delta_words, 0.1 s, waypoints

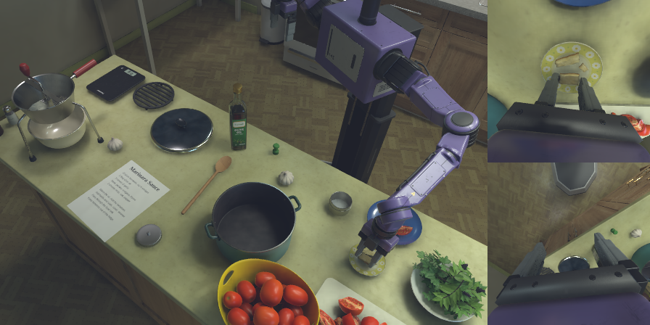R 142 765 1318, 0 100 0, 47 0 -88, 94. L 375 1081 574, -16 98 -14, 67 0 -75, 39. Base. Camera 1116, 0 75 66, 100 -1 0

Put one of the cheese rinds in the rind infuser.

R away 1 tipaway 0 L left 11 up 43 away 37 tipaway 0 close 2 B500500500
